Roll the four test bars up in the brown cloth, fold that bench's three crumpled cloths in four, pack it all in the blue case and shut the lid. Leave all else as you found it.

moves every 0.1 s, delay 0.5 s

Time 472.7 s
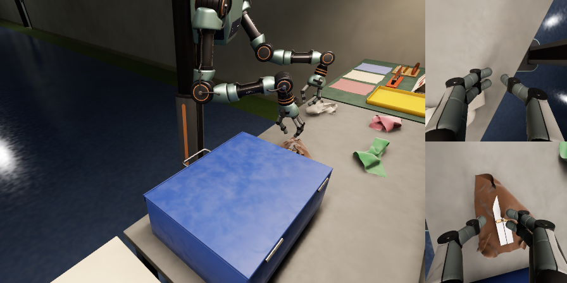C533 R584637485530595504572480433034t500474646i512525646m488525646e490595497 L628637566471594481407477527015t500516646i512485647m488484647e570580603

R507509495496500505500
R514518491493501510500
R517521492493501511500
R514518494494501509500
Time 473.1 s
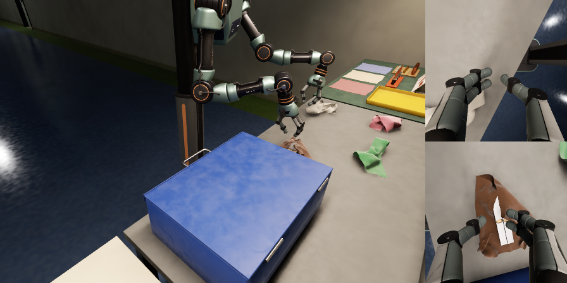C533 R584637485530595504572480433034t500474646i512525646m488525646e490595497 L628637566471594481407476527015t500516646i512485647m488484647e570580603

R507513496496500506500
R502509498498500502500
R499508499
R499508499
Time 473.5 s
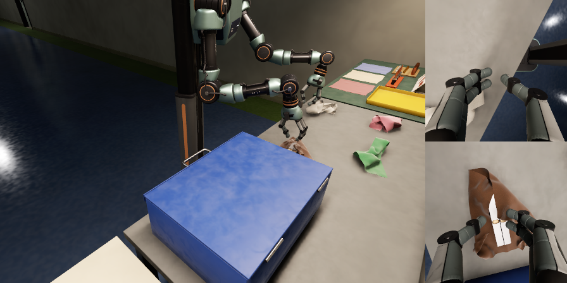C533 R589643482520598498573483434034t500474646i512525646m488525646e500596502 L628637566471594481407477527015t500516646i512485647m488484647e570580603

hold
hold
R500499501
hold
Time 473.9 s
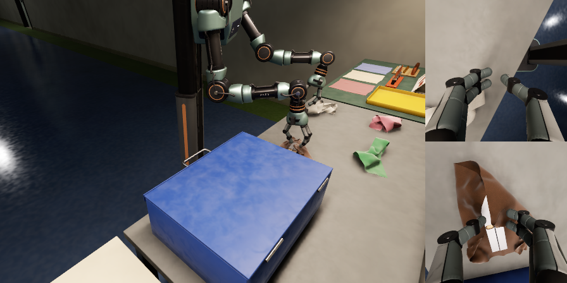C533 R591648481515599494574485434034t500474646i512525646m488525646e505596504 L628637566471594481407477527015t500516646i512485647m488484647e569580603

hold
hold
R499500500
R500500500
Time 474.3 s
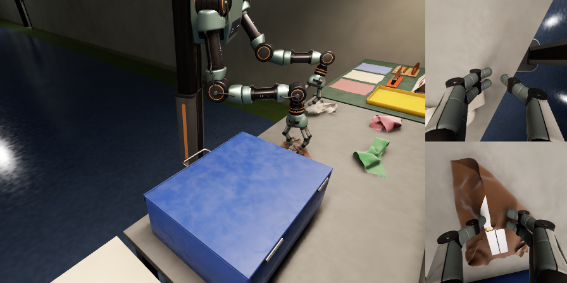C533 R591649480515599494574485434034t500474646i512525646m488525646e505596504 L628637566471594481407476527015t500516646i512485647m488484647e570580603

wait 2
R499499500
hold
Ri500496500m500495500
hold
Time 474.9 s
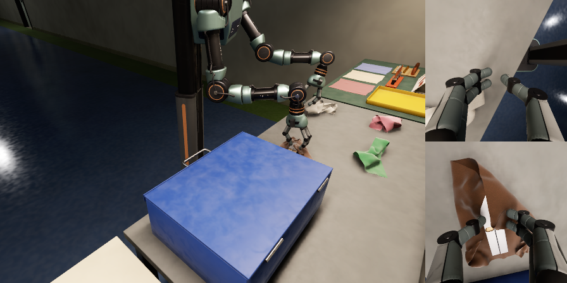C533 R591650480515599494574485434035t500473646i512525646m488525646e505596504 L628637566471594481407476527015t500516646i512485647m488484647e570580603

Ri500496500
Ri500496500m500495500
Ri500496500m500495500
Ri500496500
Ri500496500m500495500
Ri500496500m500495500
Ri500496500m500495500
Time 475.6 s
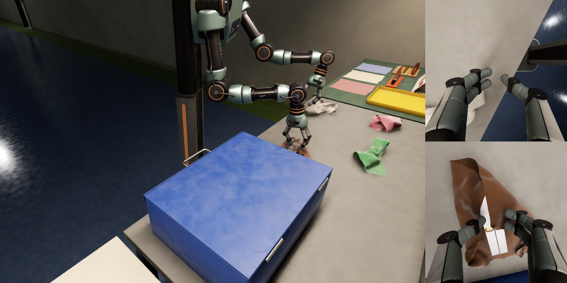C533 R591650480515599494574485434031t500473646i512522646m488520646e505596504 L628637566471594481407476527015t500516646i512485647m488484647e570580603

Ri500496500m500495500
Ri500496500m500495500
Ri500496500m500495500
Ri500496500m500495500
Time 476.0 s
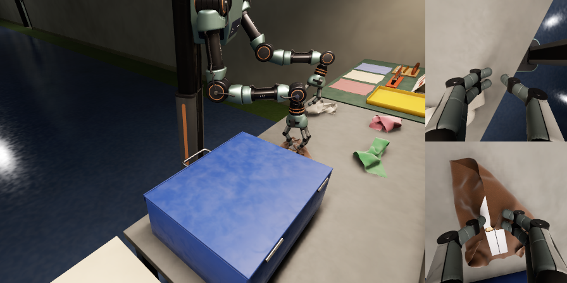C533 R591650480515599494574485434026t500473646i512517646m488515646e505596504 L628637566471594481407476527015t500516646i512485647m488484647e570580603

Ri500496500m500495500
Ri500496500m500495500
Ri500495500m500495500
Ri500495500m500496500
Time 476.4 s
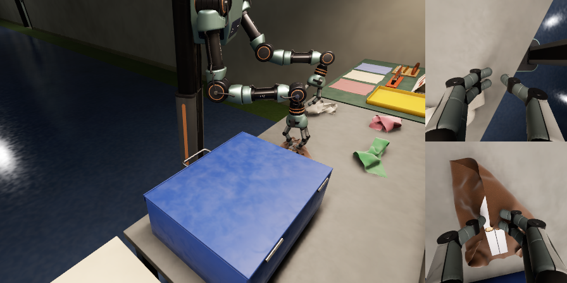C533 R591650480515599494574485434021t500473646i512513646m488509647e505596504 L628637566471594481407476527015t500516646i512485647m488484647e570580603

Ri500495500
Ri500495500
Rt500501500i500499500
Rt500513496i500492496m500491495
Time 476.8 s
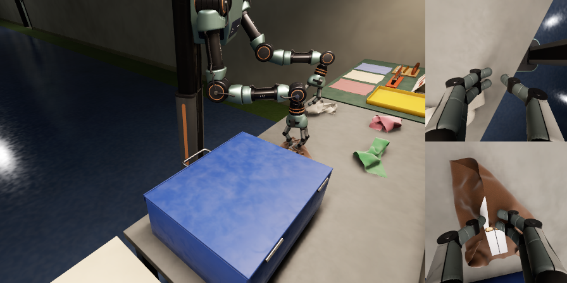C533 R591650480515599494574485434016t500473646i512508646m488504647e505596504 L628637566471594481407476527015t500516646i512485647m488484647e570580603

Rt500525490i500485491m500482490
Rt500532485i500479487m500478486
Ri500483490m500484490
Rt500519491
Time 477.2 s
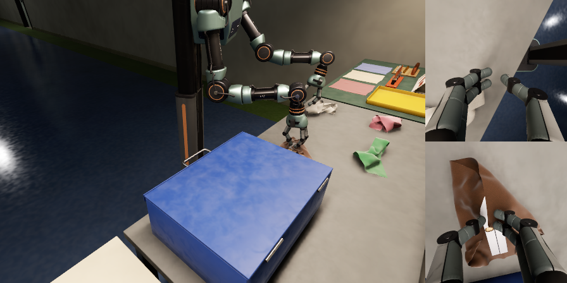C533 R591650480515599494574485434012t500473646i512503647m488501647e505596504 L628637566471594481407476527015t500516646i512485647m488484647e570580603

Rt500495505i500507506m500508505
hold
Rt500497503
Rt500502501m500504501
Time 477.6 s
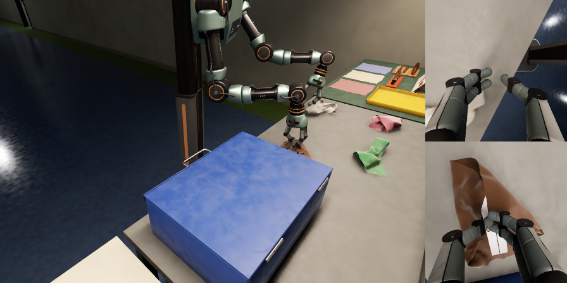C533 R591650480515599494574485434000t500488641i512493641m488492642e505596504 L628637566471594481407476527015t500516646i512485647m488484647e570580603

Rt500504500m500502500
Rt500504500i500501500
Rt500504500
Rt500504500
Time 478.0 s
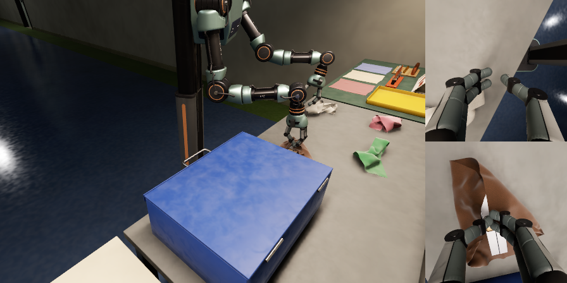C533 R591650480515599494574484434000t500485645i512498646m488498646e505596504 L628637566471594481407476527015t500516646i512485647m488484647e570580603

R499495500500499500500t500497500i500513500m500513500
R500486498500496499500t500488500i500522500m500515499
R500482496500492498500t500481500i500526500m500521500
R500487494499488498500t500485500m500520501
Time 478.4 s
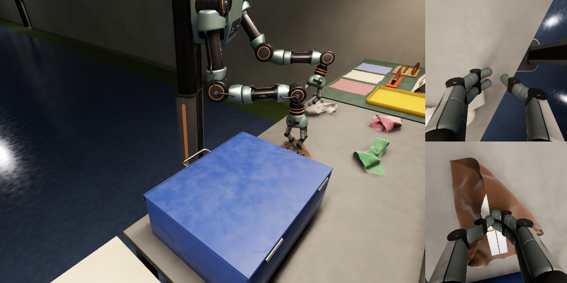C533 R591650480515599494574485434000t500488645i512500647m488500647e505596504 L628637566471594481407476527015t500516646i512485647m488484647e570580603

R500494493499486498500
R500497492499485498500m500508500
R500498492500484497500
R501498492500484497500
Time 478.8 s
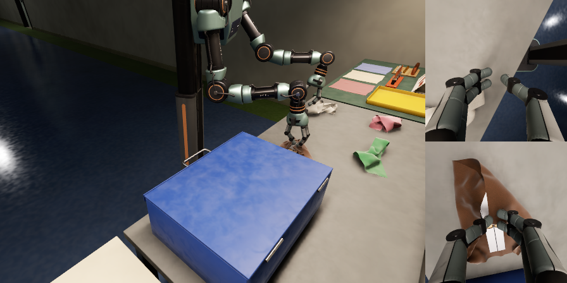C533 R592645479517598495577483439019t500480646i512518647m488513646e505596502 L628637566471594481407476527015t500516646i512485647m488484647e570580603

R500498492499485497500
R501498492499485497500
R500498492499485497500
R501497492500485498500
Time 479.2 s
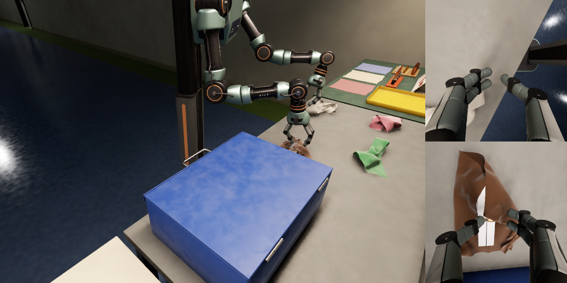C533 R592644476521598498588480457039t500471645i512528647m488527647e503595496 L628637566471594481407476527015t500516646i512485647m488484647e570580603

R500498492500484498500
R501498492499485497500
R500498492499485497500
R500497492499485497500
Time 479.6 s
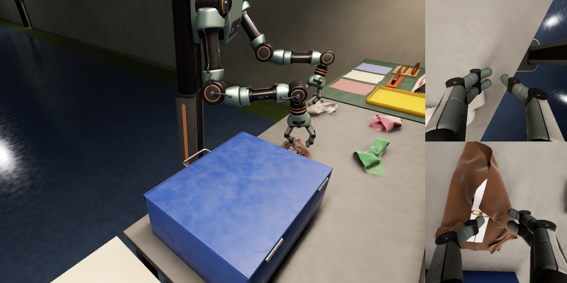C533 R593643472525597502595476478040t500471645i512528647m488528647e501594490 L628637566471594481407476527015t500516646i512485647m488484647e570580603

R501497492499484497500
R501497492500484497500
R501497492500485498500
R501498492499485498500
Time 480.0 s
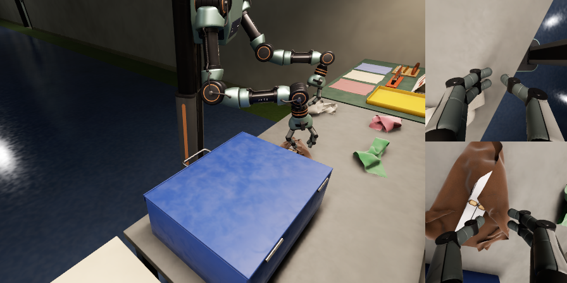C533 R593643469527596507596473499040t500471645i512528647m488528647e500592485 L628637566471594481407476527015t500516646i512485647m488484647e570580603

R501498492499485497500
R500497492499485497500
R500497494499488498500
R500498498500493499500
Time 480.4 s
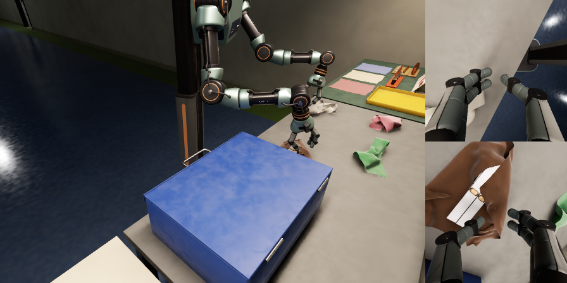C533 R594642465529595513593469521040t500471645i512528647m488528647e500590479 L628637566471594481407477527015t500516646i512485647m488484647e570580603

R499499500
hold
R499499501
R499503503499497500500
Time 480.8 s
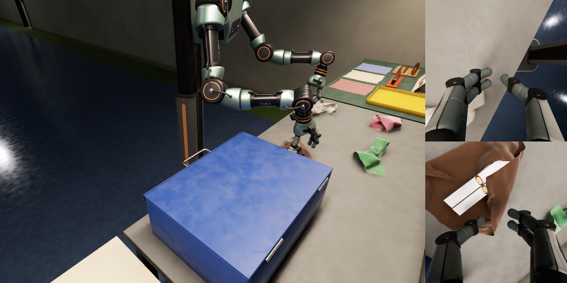C533 R595642462529594517585466540040t500471645i512528647m488528647e501588475 L628637566471594481407477527015t500516646i512485647m488484647e570580603

R500513507498491501500
R501520509497487501500
R502521510497487501500
R501517508497490501500
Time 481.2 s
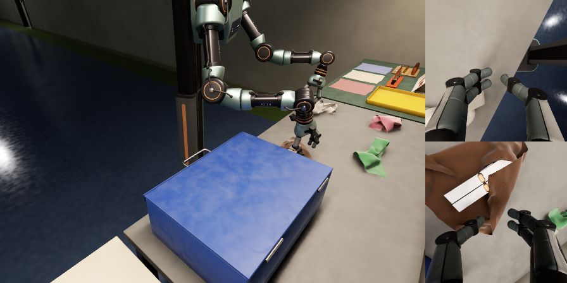C533 R595642462529594518584466542040t500471645i512528647m488528647e501587474 L628637566471594481407476527015t500516646i512485647m488484647e570580603

R500513505
R500509503499498500500
R500506502
R502504503
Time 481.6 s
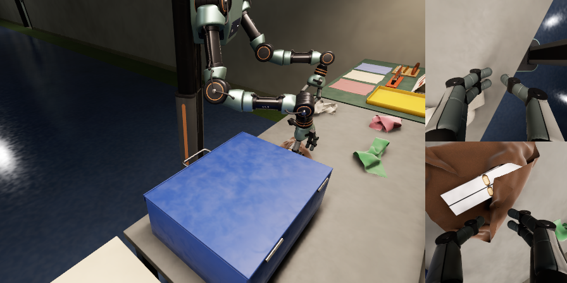C533 R595649465525595519577469555040t500471645i512528647m488528647e505589479 L628637566471594481407476527015t500516646i512485647m488484647e570580603

R504501504
R504499505
R504499506
R504499506
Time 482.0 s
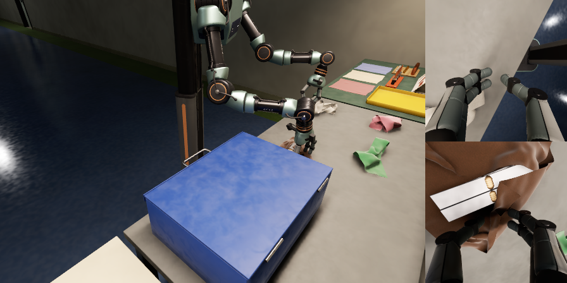C533 R596654466523595519574470560040t500471645i512528647m488528647e507590481 L628637566471594481407477527015t500516646i512485647m488484647e570580603

R504498506
R503498505
hold
R500499501
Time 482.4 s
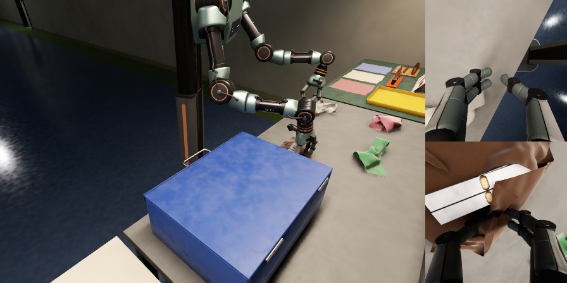C533 R597655468523595519574470560040t500471645i512528647m488528647e509591483 L628637566471594481407476527015t500516646i512485647m488484647e570580603

hold
hold
Rt500505500i500494500m500495500
hold
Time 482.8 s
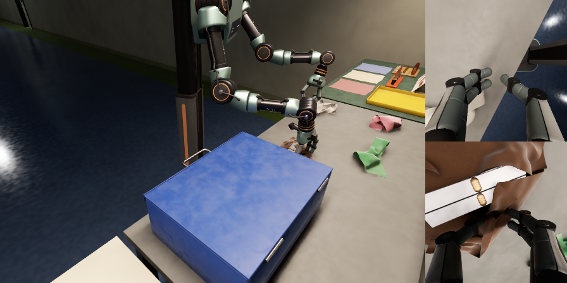C533 R599654469523595519574470560040t500471645i512528647m488528647e510591484 L628637566471594481407477527015t500516646i512485647m488484647e570580603

Rt500505500i500494500m500495500
Rt500505500i500494500m500495500
Rt500505500i500494500m500495500
Rt500505500i500494500m500495500
Rt500505500i500494500m500495500
Rt500505500i500494500m500495500
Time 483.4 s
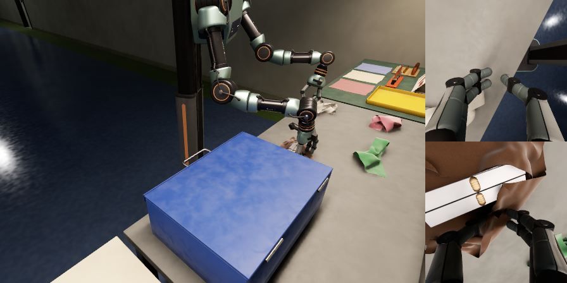C533 R599654469523595519574470560032t500475645i512523647m488524647e510591484 L628637566471594481407476527015t500516646i512485647m488484647e570580603

Rt500505500i500494500m500495500
Rt500505500i500494500m500495500
Rt500505500i500494500m500495500
Rt500505500i500494499m500495500
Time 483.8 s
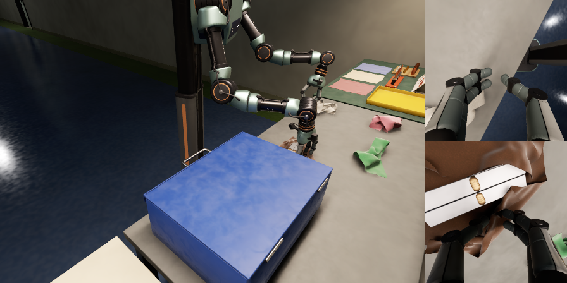C533 R599654469523595519574470560020t500480645i512517647m488519647e510591484 L628637566471594481407476527015t500516646i512485647m488484647e570580603

Rt500505500i500494499m500495500
Rt500505500i500494500m500495500
Rt500506500i500495500m500495500
Rt500506500i500495500m500495500
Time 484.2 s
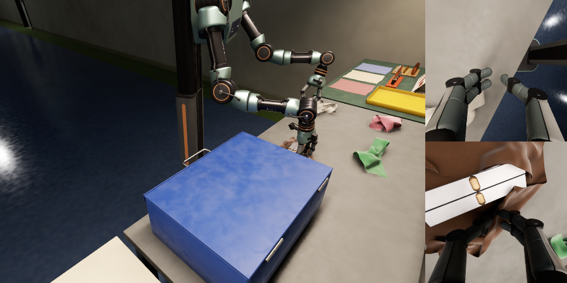C533 R599654469523595519574470560009t500486645i512510647m488513647e510591484 L628637566471594481407476527015t500516646i512485647m488484647e570580603

Rt500506500m500494500
Rt500507499m500494500
Rt500514493i500490495m500490495
Rt500526485i500482490m500480489
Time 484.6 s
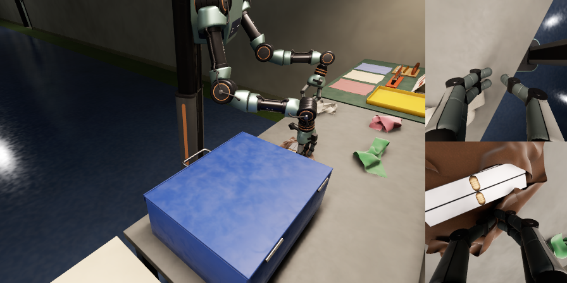C533 R599654469523595519574470560000t500491646i512504647m488508647e510591484 L628637566471594481407476527015t500516646i512485647m488484647e570580603

Rt500534476i500475484m500473483
Ri500478486m500473484
Rt500531478m500474485
Ri500480487
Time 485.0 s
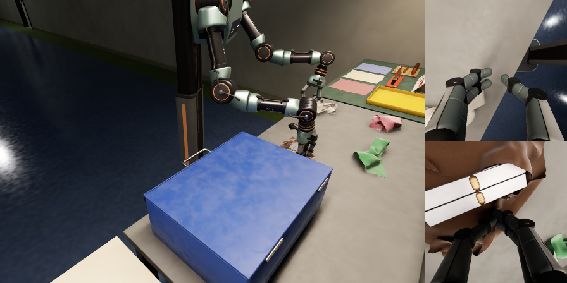C533 R599654469523595519574470560000t500493648i512502647m488505648e510591484 L628637566471594481407476527015t500516646i512485647m488484647e570580603

hold
hold
hold
R501493501499507500500
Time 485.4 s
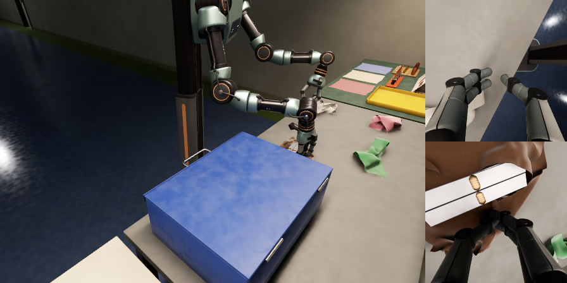C533 R599655469523595519575470560000t500497646i512497645m488504647e510591484 L628637566471594481407476527015t500516646i512485647m488484647e570580603

R501487501498513500500
R501484502497516500500
R501484502497516500500t500530479
R501485502498516500500
R502487501498516500500
R504490501498516500500
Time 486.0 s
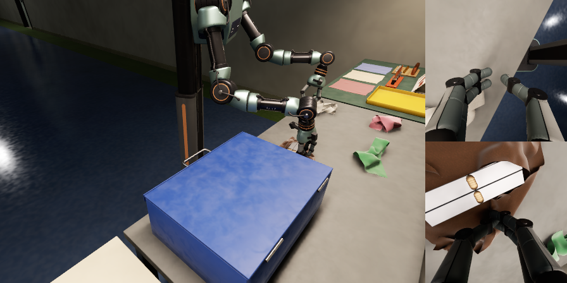C533 R599652469525596515580471553000t500497646i512497645m488504647e509591485 L628637566471594481407476527015t500516646i512485647m488484647e570580603

R506493502499515499500
R509495503500516498500
R509497503500516498500
R510498503500516498500
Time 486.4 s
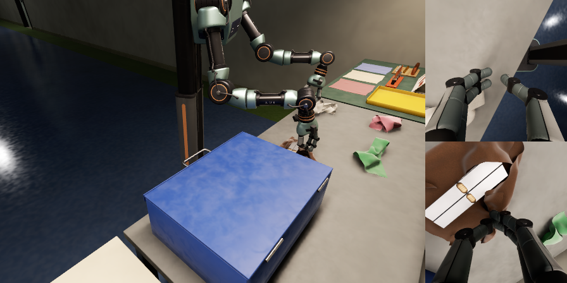C533 R601646469527596506590473534000t500497645i512497645m488503647e508592488 L628637566471594481407476527015t500516646i512485647m488484647e570580603

R510497503500516497500
R510497502500516497500
R509497502500516497500
R509500503500516497500
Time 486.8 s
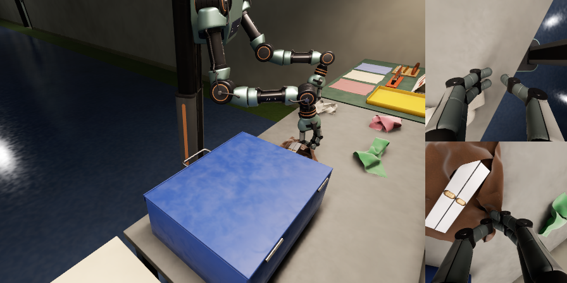C533 R604644470529596499595471513000t500497645i512497645m488503647e510593492 L628637566471594481407476527015t500516646i512485647m488484647e570580603

R510503504500515497500
R510507504500515496500
R510510504500515495500
R510512504499515494500
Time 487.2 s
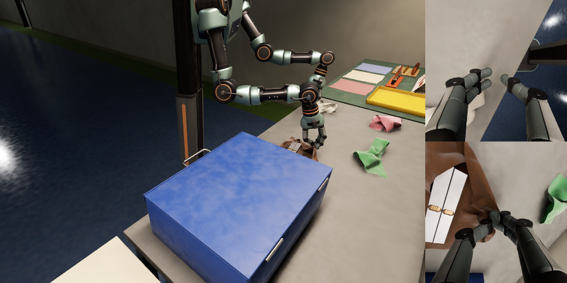C533 R609644470532595492594468490000t500497645i512497645m488503647e513594496 L628637566471594481407476527015t500516646i512485647m488484647e570580603

R510511503499515494500
R510512504500516495500
R509510504500514495500
R505506503499509497500
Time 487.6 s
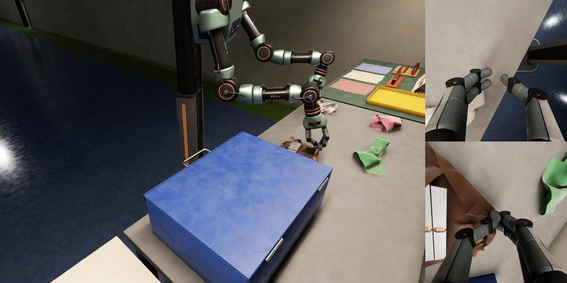C533 R613647472534593485588463469000t500497645i512497645m488503647e516594501 L628637566471594481407476527015t500516646i512485647m488484647e570580603

hold
hold
R499499500
hold
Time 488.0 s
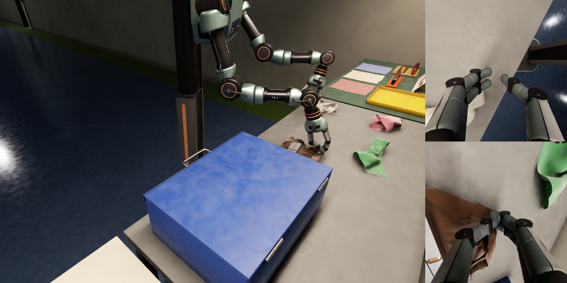C533 R618652473537590477576457452000t500497645i512496645m488503647e519594506 L628637566471594481407477527015t500516646i512485647m488484647e570580603

hold
hold
Rt500528481i500483489m500477487
Rt500514490i500495495m500490493
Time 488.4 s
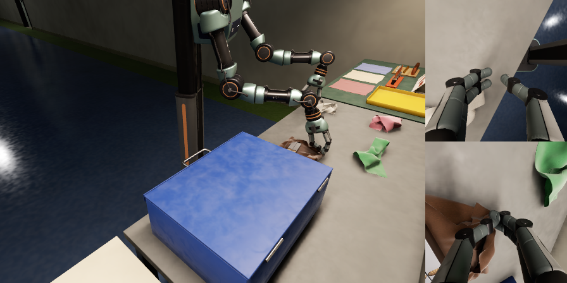C533 R618653473537590475574456450000t500497645i512496645m488503647e520594507 L628637566471594481407477527015t500516646i512485647m488484647e570580603

Rt500493498i500513500m500507498
Rt500483500i500516501m500515500
Rt500481501i500519502m500517501
Rt500485502m500513501
Rt500495501m500505501
Rm500501500
Rt500501500m500499500
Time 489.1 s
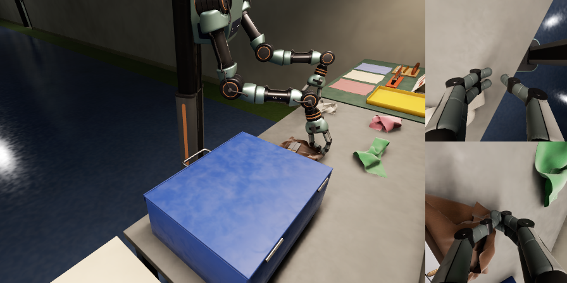C533 R618653473537590475574456450000t500495643i512501644m488506645e520593507 L628637566471594481407476527015t500516646i512485647m488484647e570580603

Rt500501500
hold
hold
R491483504502500500500t500494500i500506500m500506500
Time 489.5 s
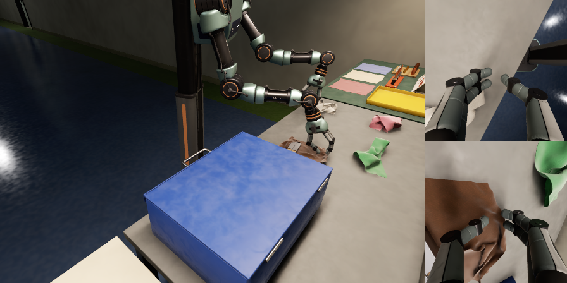C533 R618653473537590475574456450023t500479646i512518646m488520647e520593507 L628637566471594481407476527015t500516646i512485647m488484647e570580603

R483468507503500501500
R472467507506500503500t500495500m500505500
R464475507510499505500i500503500
R458481507513498506500
R456484507514498506500
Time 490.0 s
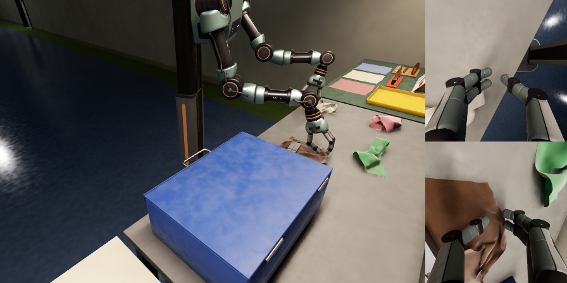C533 R618652473537590476574456449022t500480646i512519646m488519647e518594507 L628637566471594481407476527015t500516646i512485647m488484647e570580603

R455485506515498507500
R457486506514498507500
R473491504509499504500
R489497503504499502500
